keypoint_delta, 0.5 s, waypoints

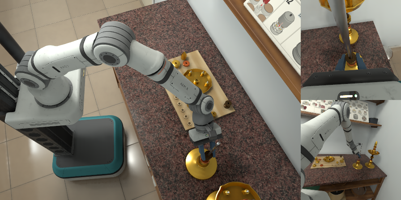R 206 902 211, 19 75 -64, -96 -1 -29, 31. Base. Camera 1060, -2 89 45, 100 2 0

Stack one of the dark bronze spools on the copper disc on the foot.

R499541500490499498511500505 B500500500
